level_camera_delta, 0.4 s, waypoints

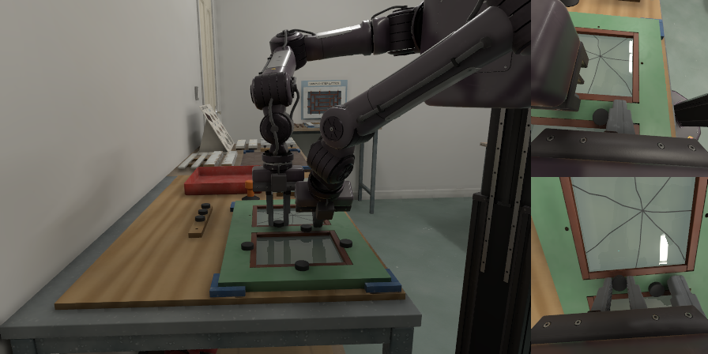R 23 280 764, 0 100 0, 100 0 2, 23. L 111 283 757, -1 78 62, 100 1 1, 0. Camera 330, 0 23 97, 100 2 0

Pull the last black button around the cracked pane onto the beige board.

R482476501500500500477 L501514499497499500501
